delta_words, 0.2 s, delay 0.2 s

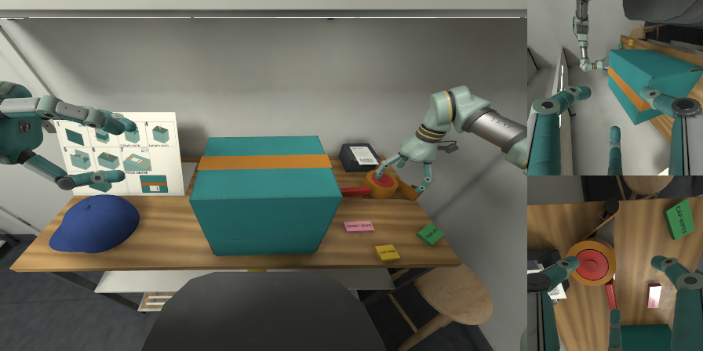R 446 441 442, -1 100 0, -53 -1 -85, 114, tips 0 -65 147, 56 32 147, -56 33 147. L -210 159 226, 88 42 23, -23 79 -57, 79, tips 0 48 147, 41 -23 146, -41 -24 147. Base. Head 0 45. Camera 1367, 0 71 71, 100 0 0

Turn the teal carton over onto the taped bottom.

R left 29 up 2 near 11 tipaway 2 ccw 7 tipleft 10 close 29t500516500i483490500m517490500 L right 1 down 32 away 15 tipaway 20 cw 9 tipleft 1 close 10t500497500i497502499m504503499 B500500500 E499500
